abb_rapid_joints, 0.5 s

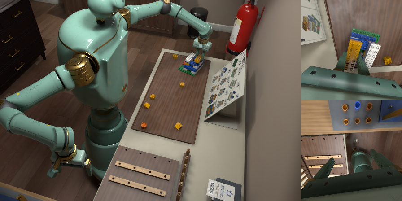R joints 106 131 -95 124 -134 118 -147, 158 -562 225, 0 0 -100, -99 -17 0, 110. L joints 95 59 -111 67 122 -82 103, 513 489 120, 0 0 -100, -95 31 0, 31. Torso joints 363. Base. Camera 546 -927 1091, -18 68 -72, 96 28 2
T_ROB_R: MoveAbsJ [106.3,131.2,-95.5,123.5,-134.0,117.7,-147.1], vmax, fine, tool0;
T_ROB_R: g_MoveTo 110.0;
T_ROB_L: MoveAbsJ [94.5,58.7,-111.3,67.5,121.7,-82.2,102.7], vmax, fine, tool0;
T_ROB_L: g_MoveTo 30.6;
Set_torso [362.6];
Set_base [0.0,0.0,0.0];

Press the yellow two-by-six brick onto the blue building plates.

T_ROB_L: MoveAbsJ [92.8,58.0,-111.2,66.7,120.6,-80.2,102.0], vmax, fine, tool0;
T_ROB_L: g_MoveTo 0.4;
